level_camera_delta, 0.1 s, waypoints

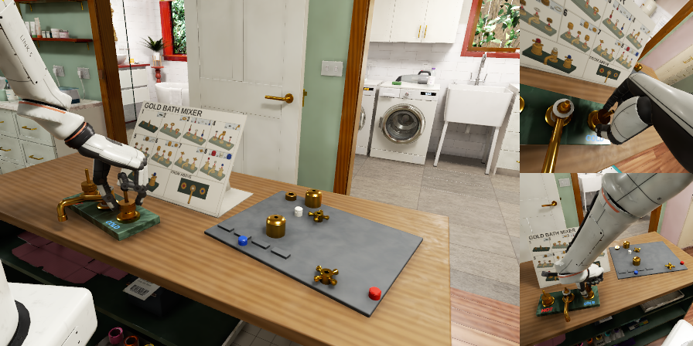R -333 389 787, 0 100 1, 86 0 51, 22, tips 21 36 177, 22 96 179, 9 63 99, -14 59 89, -31 58 80. Base. Camera 464, 1 36 93, 100 -2 0

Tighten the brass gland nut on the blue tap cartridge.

R500501500500501500503t497498499i503502499m500500500r500500499l501500499 B499500500
